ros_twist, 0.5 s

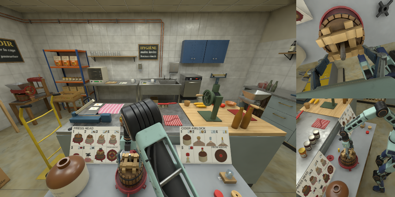R 441 253 190, -25 0 -97, -1 -100 0, 119. Base. Camera 13 135 817, 93 0 -37, 0 -100 0

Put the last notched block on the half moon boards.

twist: {linear: {x: 0.000, y: 0.000, z: 0.000}, angular: {x: 0.00, y: 0.00, z: 0.00}}
gripper: {position: 0.133}
cmd_vel: {linear: {x: 0.000, y: 0.000}, angular: {z: 0.000}}
